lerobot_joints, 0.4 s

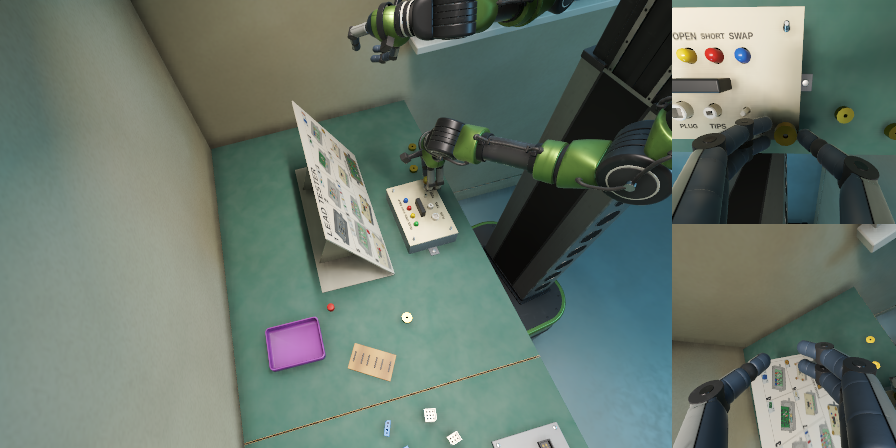R joints -18 -30 140 -66 -74 -146, 341 -334 397, 15 -64 -75, -82 34 -46, 29, tips 0 -23 145, 12 23 147, -12 22 147. L joints -61 2 72 35 -49 121, 240 -167 65, -1 2 -100, -22 -97 -2, 28, tips 0 23 145, 12 -21 146, -12 -22 146. Torso joints 833. Base. Camera 655 374 926, -13 -51 -85, -92 38 -9
{"right_j1.pos": -18.1, "right_j2.pos": -30.4, "right_j3.pos": 140.2, "right_j4.pos": -65.6, "right_j5.pos": -74.2, "right_j6.pos": -146.5, "right_grip.pos": 23, "right_thumb_x.pos": 0.0, "right_thumb_y.pos": -23.4, "right_thumb_z.pos": 145.4, "right_index_x.pos": 11.5, "right_index_y.pos": 22.7, "right_index_z.pos": 146.8, "right_middle_x.pos": -11.5, "right_middle_y.pos": 22.4, "right_middle_z.pos": 146.9, "left_j1.pos": -61.2, "left_j2.pos": 2.0, "left_j3.pos": 71.9, "left_j4.pos": 34.8, "left_j5.pos": -48.6, "left_j6.pos": 121.0, "left_grip.pos": 22, "left_thumb_x.pos": 0.0, "left_thumb_y.pos": 23.3, "left_thumb_z.pos": 145.5, "left_index_x.pos": 11.5, "left_index_y.pos": -21.4, "left_index_z.pos": 146.3, "left_middle_x.pos": -11.5, "left_middle_y.pos": -21.8, "left_middle_z.pos": 146.4, "t1.pos": 832.8, "forward.pos": 0.0, "left.pos": 0.0, "turn_left.pos": 0.0}

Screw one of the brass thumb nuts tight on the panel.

{"right_j1.pos": -18.2, "right_j2.pos": -30.3, "right_j3.pos": 140.1, "right_j4.pos": -65.6, "right_j5.pos": -74.3, "right_j6.pos": -146.5, "right_grip.pos": 23, "right_thumb_x.pos": 0.0, "right_thumb_y.pos": -23.1, "right_thumb_z.pos": 145.3, "right_index_x.pos": 11.5, "right_index_y.pos": 23.0, "right_index_z.pos": 146.7, "right_middle_x.pos": -11.5, "right_middle_y.pos": 22.5, "right_middle_z.pos": 146.8, "left_j1.pos": -65.5, "left_j2.pos": -0.8, "left_j3.pos": 75.0, "left_j4.pos": 13.8, "left_j5.pos": -35.4, "left_j6.pos": 159.5, "left_grip.pos": 15, "left_thumb_x.pos": 0.0, "left_thumb_y.pos": 20.7, "left_thumb_z.pos": 145.4, "left_index_x.pos": 11.5, "left_index_y.pos": -14.5, "left_index_z.pos": 146.3, "left_middle_x.pos": -11.5, "left_middle_y.pos": -13.4, "left_middle_z.pos": 146.4, "t1.pos": 832.8, "forward.pos": 0.0, "left.pos": -0.1, "turn_left.pos": 0.0}
